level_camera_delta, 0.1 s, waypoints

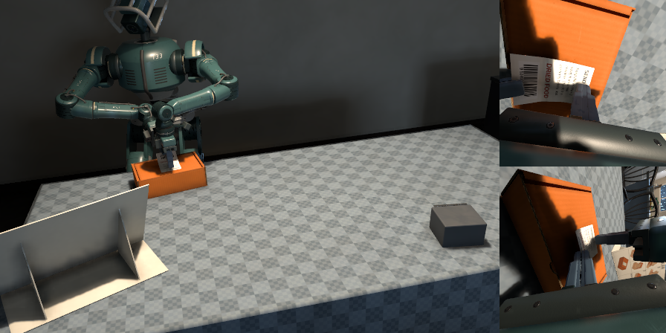R -379 740 1688, 41 54 -74, 18 -84 -52, 0. L -342 751 1600, 0 100 0, 34 0 -94, 0. Base. Camera 853, -3 44 90, 100 6 0

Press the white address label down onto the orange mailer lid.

R499501500500500500514 L500513503500501500500 B500500500
